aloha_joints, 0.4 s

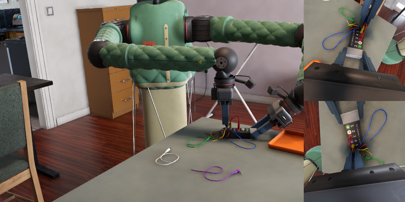R joints 88 -2 -90 67 88 -88 -13, 833 273 54, 0 0 -100, 99 -13 0, 6. L joints 87 56 -100 78 143 -70 89, 856 369 20, -9 -76 -64, -99 12 0, 44. Torso joints 547. Camera 1970 143 479, -95 -10 -29, -8 99 -7
[1.524, 0.982, -1.752, 1.369, 2.489, -1.220, 1.557, 0.40, 1.541, -0.034, -1.575, 1.173, 1.535, -1.543, -0.234, 0.05, 0.547]

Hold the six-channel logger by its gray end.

[1.522, 0.981, -1.753, 1.367, 2.489, -1.221, 1.555, 0.31, 1.534, -0.035, -1.578, 1.172, 1.529, -1.538, -0.234, 0.00, 0.546]
